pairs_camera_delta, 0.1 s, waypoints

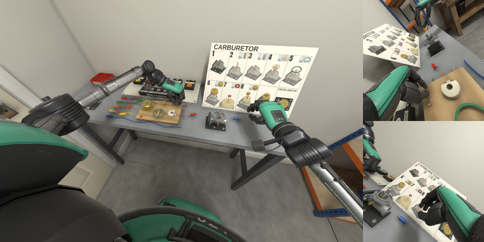R 279 -32 484, -1 -3 100, -7 -100 -3, 8, tips 15 35 124, 21 58 125, 4 58 125, -12 59 122, -28 61 110. L -17 -94 642, 16 64 75, -99 6 15, 0, tips 15 -36 125, 16 -54 126, 6 -44 74, -10 -40 66, -22 -39 60. Base. Head 21 45. Camera 466, -3 -64 -77

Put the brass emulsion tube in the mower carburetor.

R: position x=+0 y=+0 z=+0 rotation rx=+0.1 ry=+0.6 rz=-0.5 grip=+1 thumb thumb_x=+0 thumb_y=-1 thumb_z=+0 index index_x=+0 index_y=+0 index_z=+0 middle middle_x=+0 middle_y=+0 middle_z=-1 ring ring_x=+0 ring_y=+0 ring_z=+0 little little_x=+0 little_y=+0 little_z=+0 | L: position x=-1 y=-4 z=-4 grip=+1 thumb thumb_x=+1 thumb_y=-11 thumb_z=-4 index index_x=+2 index_y=+11 index_z=-5 middle middle_x=+0 middle_y=+0 middle_z=-4 ring ring_x=+0 ring_y=+0 ring_z=-3 little little_x=+1 little_y=+0 little_z=-3 | base forward=+0 left=+0 turn_left=+0.0 | head pan=-0.5 tilt=-0.7
